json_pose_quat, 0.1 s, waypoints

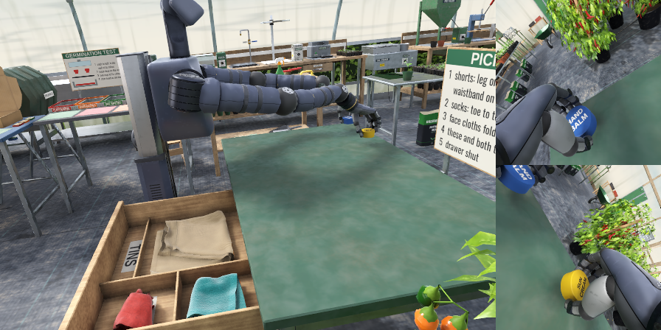R 772 30 875, 19 -22 -96, 93 35 10, 50, tips 15 16 124, 21 80 125, 4 80 125, -12 74 122, -27 76 109. L 787 248 874, 10 -9 -99, -99 -1 -10, 50, tips 15 -13 124, 21 -78 126, 4 -78 126, -12 -71 122, -27 -74 109. Base. Camera 139 -1234 1317, 8 92 -38, 99 -13 -9
{"right": {"position": [0.772, 0.030, 0.875], "rotation": [0.144, 0.568, 0.809, -0.038], "gripper": 0.050, "thumb": [0.015, 0.016, 0.124], "index": [0.021, 0.080, 0.125], "middle": [0.004, 0.080, 0.125], "ring": [-0.012, 0.074, 0.122], "little": [-0.027, 0.076, 0.109]}, "left": {"position": [0.787, 0.248, 0.874], "rotation": [0.005, -0.708, 0.703, -0.067], "gripper": 0.050, "thumb": [0.015, -0.013, 0.124], "index": [0.021, -0.078, 0.126], "middle": [0.004, -0.078, 0.126], "ring": [-0.012, -0.071, 0.122], "little": [-0.027, -0.074, 0.109]}, "base": [0.000, 0.000, 0.000]}

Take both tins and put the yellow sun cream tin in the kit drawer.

{"right": {"position": [0.772, 0.029, 0.925], "gripper": 0.034, "thumb": [0.016, 0.030, 0.122], "index": [0.021, 0.071, 0.124], "middle": [0.004, 0.076, 0.124]}, "left": {"position": [0.786, 0.248, 0.924], "rotation": [0.009, -0.708, 0.703, -0.068], "gripper": 0.034, "thumb": [0.015, -0.021, 0.124], "index": [0.021, -0.074, 0.125], "middle": [0.004, -0.072, 0.124]}}
